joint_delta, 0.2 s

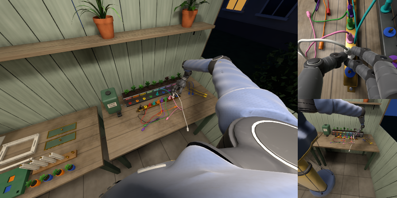R joints 77 49 -116 42 -75 53 85, 743 -629 916, -18 56 -81, 97 -2 -23, 0, tips 0 -11 175, 15 17 178, -15 2 174. Torso joints 922. Base. Camera 130 -41 1735, 61 -26 -75, -40 -92 0

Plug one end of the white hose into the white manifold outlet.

R501495481498514512512500t500512495i500479492m500498499 B500500500
